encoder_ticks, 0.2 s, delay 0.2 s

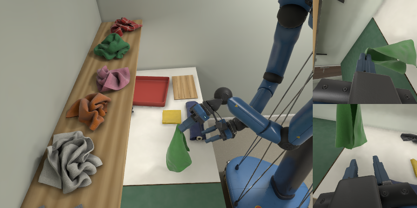R joints -52 -12 96 -71 -42 64, 457 36 920, 94 17 -30, 26 -93 25, 38. L joints -28 6 116 -42 -78 -36, 583 118 1091, 80 32 -51, -38 -39 -84, 2. Torso joints 759. Base. Camera 629 779 1855, 6 -73 -68, -100 -1 -8
1460,1909,3138,1245,1574,2778,38,1733,2120,3365,1569,1159,1635,2,759,0,0,2048

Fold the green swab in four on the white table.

1448,1964,3053,1194,1546,2899,35,1693,2202,3256,1461,1068,1759,5,759,0,0,2048
